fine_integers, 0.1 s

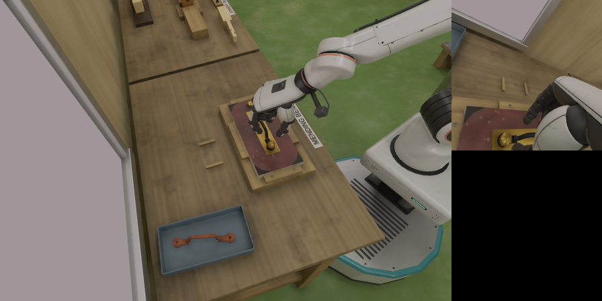R 445 -301 114, -1 0 -100, 66 -75 -1, 22, tips 21 36 176, 22 98 178, 9 61 103, -14 57 92, -31 57 82. Base. Camera 808 81 754, -27 -51 -81, -82 56 -8
44511,-30058,11367,-29409,-11038,227,2235,2137,3570,17644,2161,9776,17788,929,6095,10345,-1412,5651,9163,-3070,5677,8239,0,0,0

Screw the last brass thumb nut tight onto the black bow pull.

43654,-32928,12290,-28845,-12361,165,2224,2152,3584,17646,2185,9763,17784,877,6159,10476,-1412,5694,9368,-3000,5566,8446,17,10,0
